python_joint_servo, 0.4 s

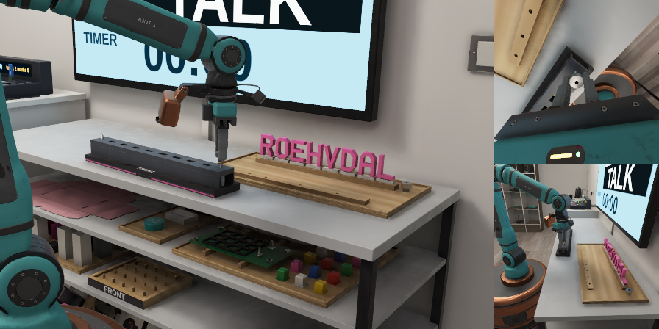R joints -3 -13 123 0 70 -165, 503 24 98, 0 0 -100, -21 -98 0, 23. Base. Camera 14 -1197 416, 40 88 -25, 91 -41 3
arm.servo_j([-0.055, -0.224, 2.148, -0.003, 1.219, -2.875])
arm.gripper.move(0.023)
base.move(0.000, 0.000, 0.000)

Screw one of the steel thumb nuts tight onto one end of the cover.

arm.servo_j([-0.057, -0.218, 2.160, -0.003, 1.201, -2.873])
arm.gripper.move(0.000)
